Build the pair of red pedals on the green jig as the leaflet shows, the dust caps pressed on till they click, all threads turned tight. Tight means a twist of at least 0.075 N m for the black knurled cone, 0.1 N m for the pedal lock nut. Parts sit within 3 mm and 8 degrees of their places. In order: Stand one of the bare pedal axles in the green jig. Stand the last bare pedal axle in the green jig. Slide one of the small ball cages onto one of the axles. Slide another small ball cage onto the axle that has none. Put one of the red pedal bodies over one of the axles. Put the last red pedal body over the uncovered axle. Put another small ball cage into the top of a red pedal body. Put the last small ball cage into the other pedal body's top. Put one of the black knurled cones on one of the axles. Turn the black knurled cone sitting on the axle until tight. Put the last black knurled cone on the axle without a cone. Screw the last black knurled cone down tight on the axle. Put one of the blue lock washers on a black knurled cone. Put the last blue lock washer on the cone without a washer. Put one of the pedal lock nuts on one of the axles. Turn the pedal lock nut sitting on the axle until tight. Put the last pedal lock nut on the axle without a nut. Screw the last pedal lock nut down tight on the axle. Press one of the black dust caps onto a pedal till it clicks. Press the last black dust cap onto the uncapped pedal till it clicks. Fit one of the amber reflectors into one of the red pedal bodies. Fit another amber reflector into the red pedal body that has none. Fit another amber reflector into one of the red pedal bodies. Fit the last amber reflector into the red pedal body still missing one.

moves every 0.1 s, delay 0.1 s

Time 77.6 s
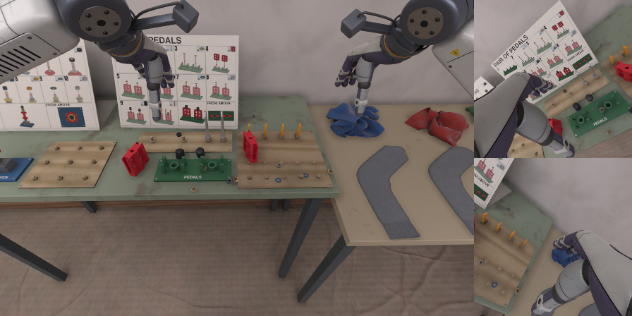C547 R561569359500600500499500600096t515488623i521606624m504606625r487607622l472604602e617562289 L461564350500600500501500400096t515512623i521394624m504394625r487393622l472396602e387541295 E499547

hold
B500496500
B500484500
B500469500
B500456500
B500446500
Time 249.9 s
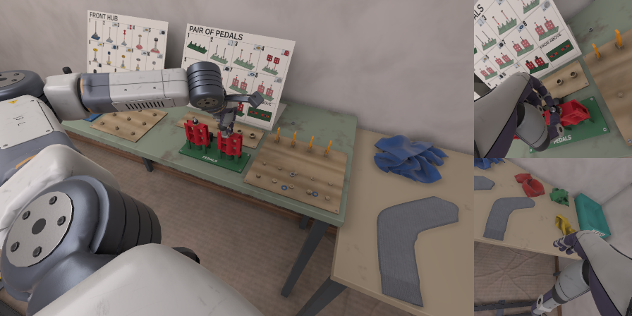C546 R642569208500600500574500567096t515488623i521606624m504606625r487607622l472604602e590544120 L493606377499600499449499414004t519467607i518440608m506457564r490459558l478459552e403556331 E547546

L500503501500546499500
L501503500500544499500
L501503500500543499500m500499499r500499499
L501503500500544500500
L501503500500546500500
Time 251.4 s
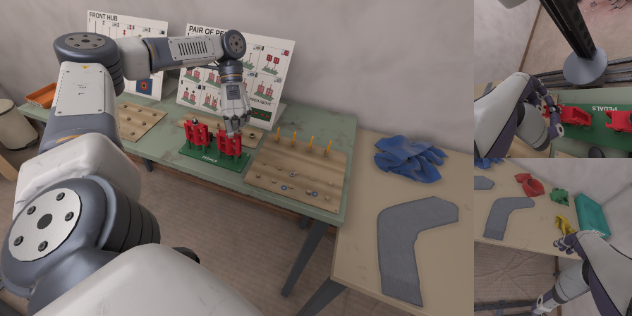C546 R642569208500600500574500567096t515488623i521606624m504606625r487607622l472604602e590544120 L494606376501600500506500600005t519467607i518440608m506455562r490458556l478458551e437545352 E547546

L499503500500557501500
L499502500499547501500e518495504
L499502500499530501500
L499502500500515501500t500487493i502514492
Lt500500499i500501500
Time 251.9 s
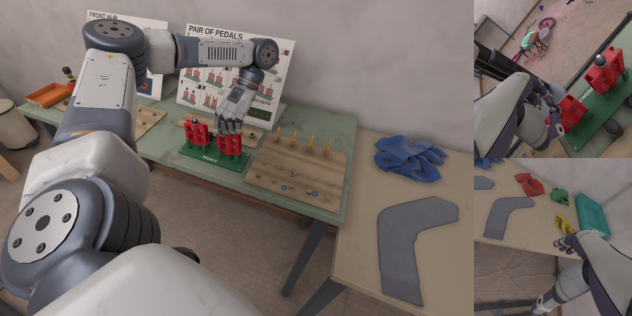C546 R642569208500600500574500567096t515488623i521606624m504606625r487607622l472604602e590544120 L494606375500600500568500573005t519467607i518440608m506455562r490458556l478458551e445542354 E547546

Lt500502500i500498500
Lt500505500i500496500
Lt499506500i499493499m500501503r500501502l500501501
Lt499506500m500501506r500503503l500500503
Lt499502500i500497500r500501506l500501503
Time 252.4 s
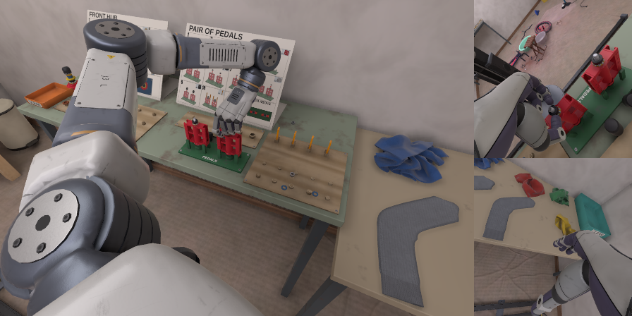C546 R642569208500600500574500567096t515488623i521606624m504606625r487607622l472604602e590544120 L494607375500600500569500572014t518474606i517434608m506456565r490459558l478459552e445543354 E547546

Lt499499500m500500506r500501504l501502506
L500500501500488500500m500500506r500500503
L501500501500466500500m500500505r500500502l500500503
L500501501500450499500m500500503r500500502l500500502e484504497
L500500501500445499500r500500502
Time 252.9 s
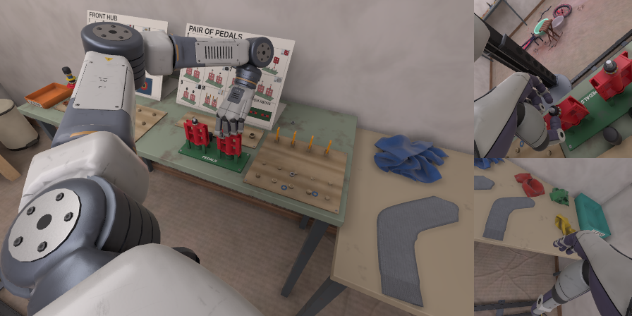C546 R642569208500600500574500567096t515488623i521606624m504606625r487607622l472604602e589544120 L494607375499600500534500594013t517473606i518433608m506456573r490460563l478460558e442544353 E547546

L500499501500444499500m500500501r500500502
L500500501500444500500r500500502
L500500501500444500500
L500499501500444499500
L500499501501444499500
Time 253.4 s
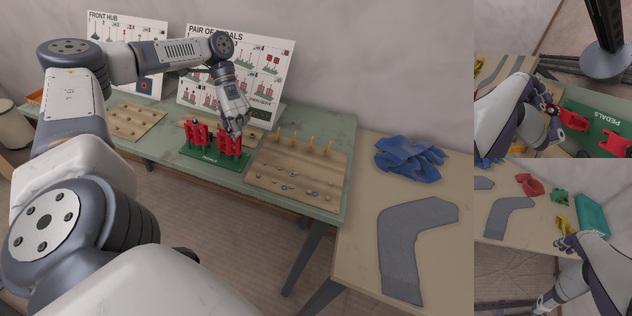C546 R642569208500600500574500567096t515488623i521606624m504606625r487607622l472604602e590544119 L494607376499600500430500571013t517472606i518433608m506456574r490460566l479461559e422549345 E547546

L499499501501444499500
L499500500501445499500
L499500500501447499500e466515469
Re499499499 L500499500501450499500
L500499500500452499500e480511478
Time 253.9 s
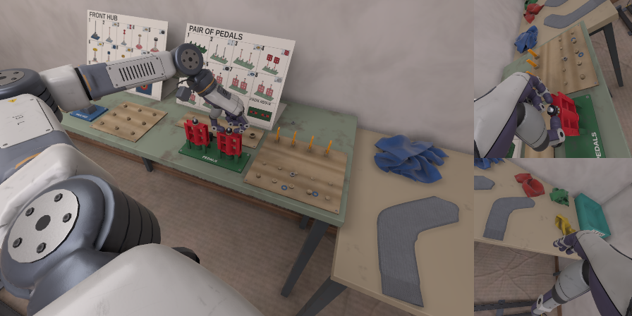C546 R642569208500600500574500567096t515488623i521606624m504606625r487607622l472604602e590544120 L493607377499600500400499491013t517472606i518433608m506456574r490460566l479461559e403556331 E547546

L500499500500456500500
L500500500500457500500
L499500500500456500500e498502497
L499500500501456500500
L500499500501454500500
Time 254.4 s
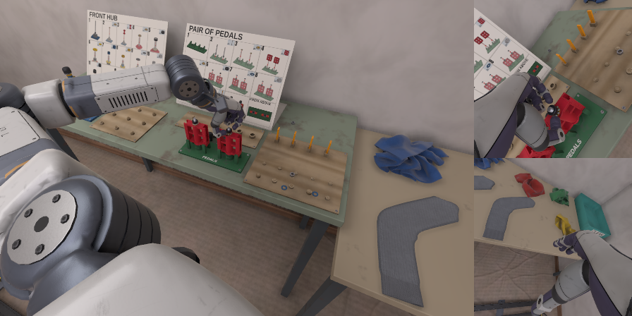C546 R642569208500600500574500567096t515488623i521606624m504606625r487607622l472604602e590543120 L493607376500600500437499423013t517472606i518433608m506456574r490460566l479461559e400558327 E547546

L500500500500452500500
L500500500500449500500
L499501500500446500500
L500500500500444501500e546483535
L500500500499443501500
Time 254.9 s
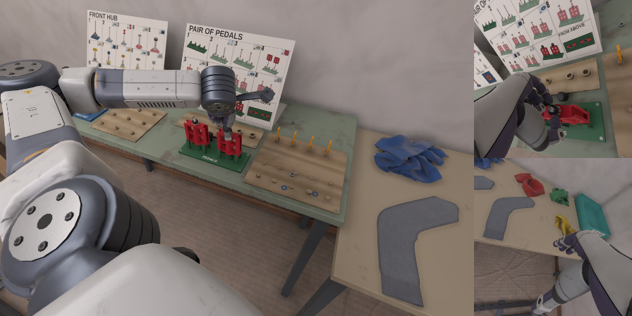C546 R642569208500600500574500567096t515488623i521606624m504606625r487607622l472604602e590543120 L493607376501600500525500403013t517472606i518433608m506456574r490460566l479461559e416551341 E547546

L500500499500443501500e553482529
L500501498499444501500
L500499499499443501500
L501500499499445501500t501497500i500504500e538490513
L501500499499458501500t500495500i500505500
